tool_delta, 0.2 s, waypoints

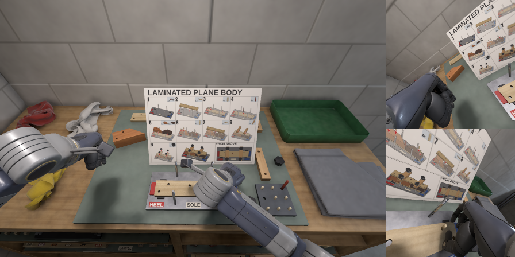R 107 593 305, 3 100 6, 61 -6 79, 11, tips 18 28 107, 18 64 107, 7 44 70, -10 41 62, -21 40 56. L -256 437 292, 0 100 4, 10 4 -99, 0, tips 21 -44 81, 17 -48 125, 6 -43 74, -10 -41 66, -22 -39 60. Base. Head 0 46. Camera 646, 0 72 69, 100 0 0

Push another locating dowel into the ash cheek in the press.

R479506499501500486500t500500500i500501500m500500503r500500502l500500502 L543503499498500503500t501499500i500500500m500500501r500500500l499501501 B500500500 E499501
